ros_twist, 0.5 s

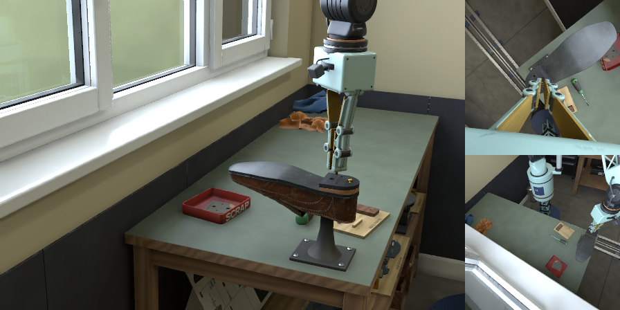R 622 586 1013, -1 0 -100, 50 -86 0, 8. Base. Camera 691 1876 1429, 12 -94 -31, -99 -13 2

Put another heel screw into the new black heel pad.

twist: {linear: {x: 0.012, y: 0.008, z: -0.026}, angular: {x: 0.00, y: 0.00, z: 0.00}}
gripper: {position: 0.000}
cmd_vel: {linear: {x: 0.000, y: 0.000}, angular: {z: 0.000}}
